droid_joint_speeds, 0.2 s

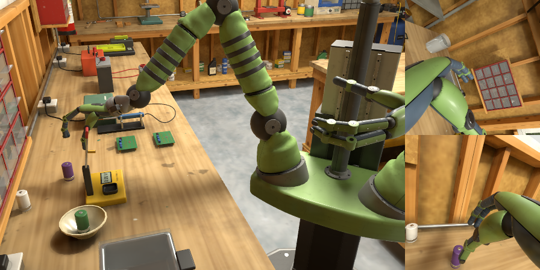R joints 54 1 2 123 22 -29 -7, 422 -756 147, 44 -33 -84, 17 -88 44, 57, tips 15 5 146, 23 77 144, 6 78 144. L joints -18 -6 -2 123 92 31 -15, 508 15 452, 2 -100 6, -96 -1 27, 118, tips 15 27 141, 23 -110 144, 6 -110 144. Torso joints 422. Camera 1118 104 680, -78 -44 -45, -49 87 -1

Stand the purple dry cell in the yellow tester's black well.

[0.00, 0.16, -0.02, -0.03, -0.06, -0.13, 0.07, 0.51, 0.000, 0.000, 0.000, 0.000, 0.000, 0.000, 0.000, 0.000, 0.000, 0.00, 0.00, 0.00, 0.00, 0.00, 0.00, 0.00, 0.00, 0.000, 0.000, 0.000, 0.000, 0.000, 0.000, 0.000, 0.000, 0.000, 0.000]
